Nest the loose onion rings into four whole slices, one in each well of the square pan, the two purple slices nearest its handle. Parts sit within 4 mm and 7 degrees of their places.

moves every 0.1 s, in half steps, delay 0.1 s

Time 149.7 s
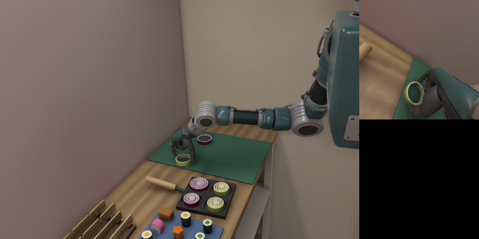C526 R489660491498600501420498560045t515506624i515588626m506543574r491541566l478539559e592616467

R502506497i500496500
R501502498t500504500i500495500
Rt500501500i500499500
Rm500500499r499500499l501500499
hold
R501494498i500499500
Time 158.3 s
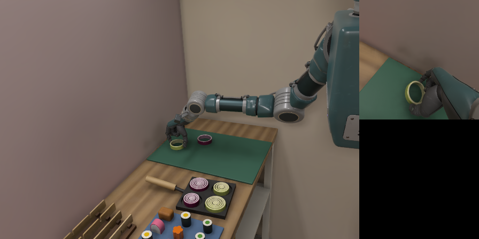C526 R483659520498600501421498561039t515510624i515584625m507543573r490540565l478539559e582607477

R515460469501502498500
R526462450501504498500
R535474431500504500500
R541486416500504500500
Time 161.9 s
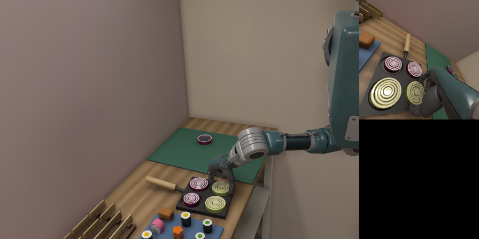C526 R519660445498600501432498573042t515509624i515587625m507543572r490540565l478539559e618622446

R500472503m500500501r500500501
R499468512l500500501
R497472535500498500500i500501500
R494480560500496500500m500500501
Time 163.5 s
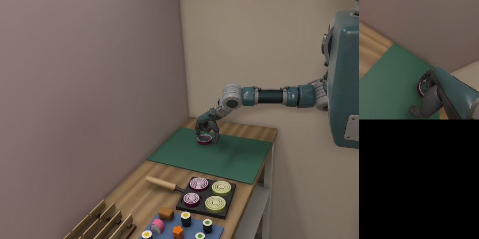C526 R514652513499600501422498563045t515506624i515588625m507543574r490540566l478539559e615602481

R498506555500498500500
R498506533500498500500
R500502514
R500498503
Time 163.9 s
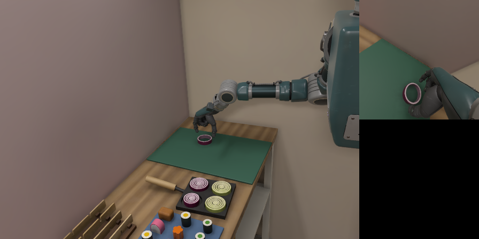C526 R512654526499600501421498561045t515506624i515588625m507543574r490540566l478539559e612599485

hold
hold
R500514497
R498528496
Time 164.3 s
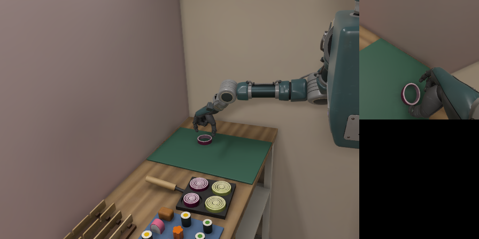C526 R512654527498600501421498561045t515506624i515588625m507543574r490540566l478539559e611599485

R498528496
R500522497t500503500i500498500
R500514497t500505500i500495500
R502508497
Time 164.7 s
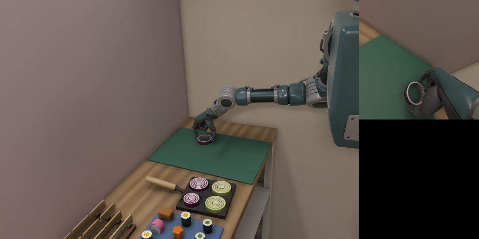C526 R512660527498600501421498561043t515507624i515587625m507543574r490540566l478539559e610601483

R502502497t500504500i500495500
Rt500501500i500499500
Rm500500499
Rr500500499l501500499
Ri500499500
R500490497m500500499
R501480496
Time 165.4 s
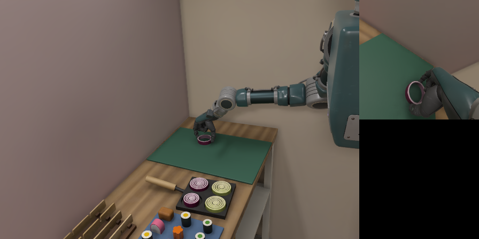C526 R512661527498600501421498561039t515510624i515584625m507543573r490540565l479539559e610602483

R500468493
R499462484
R494460467e508490506
R491464447500502500500e506498499
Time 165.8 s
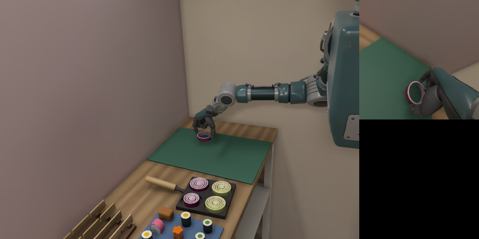C526 R512655525498600501421498561039t515509624i515584625m507543573r490540565l479539559e611600484

R488474425500504500500
R483486407500506500500
R483492400500506500500
R482494401500506500500
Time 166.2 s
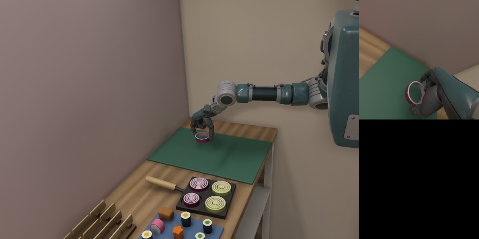C526 R509650510498600501422498563039t515509624i515584625m507543572r490540565l479539558e611603481

R482494401500506500500
R482496401500504500500
R482498401500504500500
R482498401500506500500
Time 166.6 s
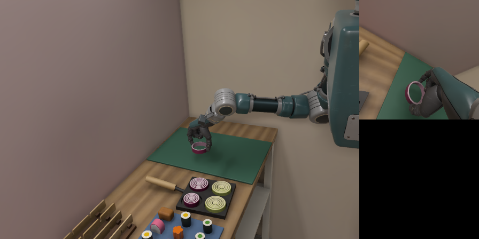C526 R505649489498600502425498566039t515509624i515584625m507543572r490540565l479539558e607611473

R482500401500506500500
R484502402500504500500e467528457
R484504402498504499500e467526454
R482506401498506499500e464526447
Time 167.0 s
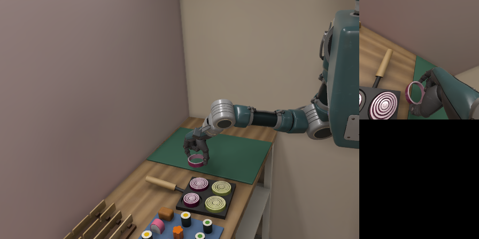C526 R501649468498600502428497569039t515509624i515584625m507543572r490540565l479539558e601618462

R483506400500506500500
R484508402501504498500
R484508412500504500500
R486506426500504500500
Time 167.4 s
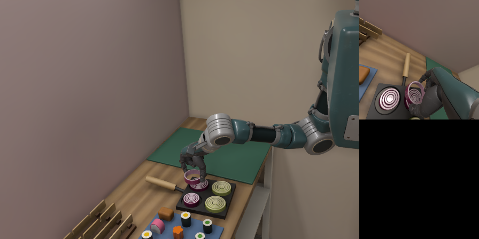C526 R497650446499600502430498572039t515509624i515584625m507543572r490540565l479539558e593624450

R491506447
R496504465500502500500
R498502482
hold
